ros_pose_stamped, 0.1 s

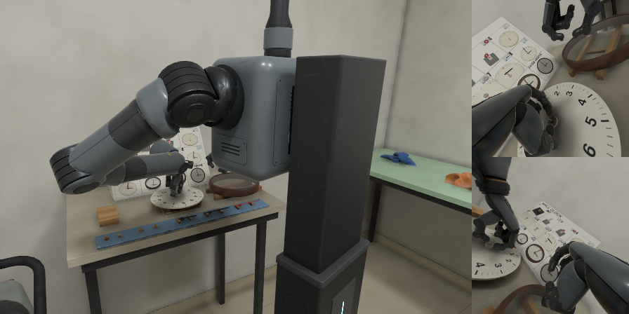R 489 -177 108, 41 12 -91, 87 26 42, 8, tips 17 29 108, 25 63 108, 6 44 75, -13 40 66. L 511 0 38, 0 1 -100, -74 67 1, 5, tips 16 -30 108, 25 -59 109, 6 -44 67, -13 -40 59. Base. Camera -386 535 483, 70 -66 -27, -68 -73 1
right_pose: {position: {x: 0.4892, y: -0.1769, z: 0.1078}, orientation: {x: 0.585, y: 0.781, z: 0.173, w: 0.131}}
right_gripper: {position: 0.0077}
right_thumb: {thumb_x: 0.0171, thumb_y: 0.0290, thumb_z: 0.1078}
right_index: {index_x: 0.0254, index_y: 0.0629, index_z: 0.1084}
right_middle: {middle_x: 0.0056, middle_y: 0.0436, middle_z: 0.0749}
right_ring: {ring_x: -0.0131, ring_y: 0.0404, ring_z: 0.0664}
left_pose: {position: {x: 0.5114, y: 0.0003, z: 0.0380}, orientation: {x: -0.403, y: 0.915, z: 0.005, w: 0.002}}
left_gripper: {position: 0.0050}
left_thumb: {thumb_x: 0.0155, thumb_y: -0.0301, thumb_z: 0.1078}
left_index: {index_x: 0.0250, index_y: -0.0591, index_z: 0.1090}
left_middle: {middle_x: 0.0056, middle_y: -0.0442, middle_z: 0.0675}
left_ring: {ring_x: -0.0132, ring_y: -0.0401, ring_z: 0.0595}
base: {forward: 0.0000, left: 0.0000, turn_left: 0.000}

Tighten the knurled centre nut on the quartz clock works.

right_pose: {position: {x: 0.4894, y: -0.1775, z: 0.1078}, orientation: {x: 0.585, y: 0.781, z: 0.173, w: 0.131}}
right_gripper: {position: 0.0080}
right_thumb: {thumb_x: 0.0171, thumb_y: 0.0287, thumb_z: 0.1072}
right_index: {index_x: 0.0258, index_y: 0.0631, index_z: 0.1085}
right_middle: {middle_x: 0.0056, middle_y: 0.0436, middle_z: 0.0750}
right_ring: {ring_x: -0.0132, ring_y: 0.0404, ring_z: 0.0665}
left_pose: {position: {x: 0.5110, y: -0.0015, z: 0.0379}, orientation: {x: -0.209, y: 0.978, z: 0.001, w: -0.001}}
left_gripper: {position: 0.0000}
left_thumb: {thumb_x: 0.0197, thumb_y: -0.0453, thumb_z: 0.1006}
left_index: {index_x: 0.0240, index_y: -0.0441, index_z: 0.1004}
left_middle: {middle_x: 0.0056, middle_y: -0.0441, middle_z: 0.0655}
left_ring: {ring_x: -0.0132, ring_y: -0.0410, ring_z: 0.0580}
base: {forward: -0.0001, left: 0.0000, turn_left: 0.000}
